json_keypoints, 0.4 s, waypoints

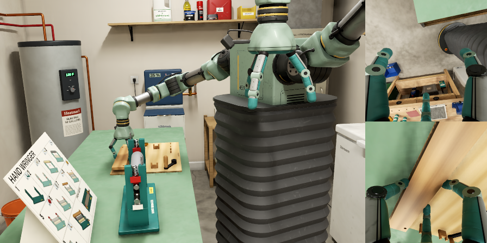R 443 -539 30, 0 0 -100, -94 34 0, 72, tips 0 -47 146, 36 23 146, -36 23 146. L 317 411 427, 0 0 -100, 0 -100 0, 142, tips 0 82 147, 71 -41 147, -71 -41 147. Base. Camera 747 994 539, -36 -91 -22, -93 37 -3
{"right": {"points": [443.6, -538.9, 149.8, 486.5, -554.8, 29.7, 399.5, -523.7, 30.0], "thumb": [0.0, -46.7, 146.3], "index": [36.2, 22.7, 145.8], "middle": [-36.5, 23.0, 145.9]}, "left": {"points": [317.4, 411.0, 546.6, 317.3, 329.8, 426.8, 317.1, 491.9, 426.5], "thumb": [0.0, 82.0, 146.6], "index": [71.1, -41.0, 146.5], "middle": [-71.1, -41.0, 146.5]}, "base": [0.0, 0.0, 0.000]}

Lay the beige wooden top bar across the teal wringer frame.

{"right": {"points": [443.4, -538.5, 165.5, 478.3, -551.6, 45.4, 407.2, -526.2, 45.7], "thumb": [0.0, -34.7, 145.3], "index": [32.0, 13.2, 144.9], "middle": [-31.2, 13.8, 144.9]}, "left": {"points": [317.2, 411.0, 546.7, 317.3, 329.7, 426.8, 317.0, 491.8, 426.6]}, "base": [0.1, 0.1, 0.000]}
